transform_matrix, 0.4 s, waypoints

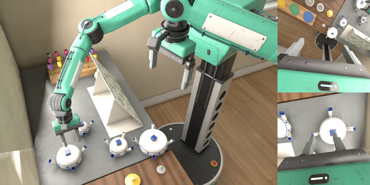R 736 -160 927, 6 25 -97, 97 -26 -1, 50. L 541 179 1419, 1 -1 -100, 0 -100 1, 110. Base. Camera 980 517 1862, -50 -52 -69, -73 68 2
right matrix: 0.252 0.966 0.061 0.736 0.932 -0.259 0.253 -0.160 0.260 -0.007 -0.966 0.927; gripper: 0.050
left matrix: 1.000 -0.001 0.006 0.541 -0.001 -1.000 -0.006 0.179 0.006 0.006 -1.000 1.419; gripper: 0.110
base: 0.000 0.000 0.000

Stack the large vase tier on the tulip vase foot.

right matrix: 0.258 0.964 0.072 0.762 0.929 -0.268 0.254 -0.182 0.264 0.001 -0.964 0.913
left matrix: 1.000 0.000 -0.001 0.541 0.000 -1.000 0.001 0.180 -0.001 -0.001 -1.000 1.419
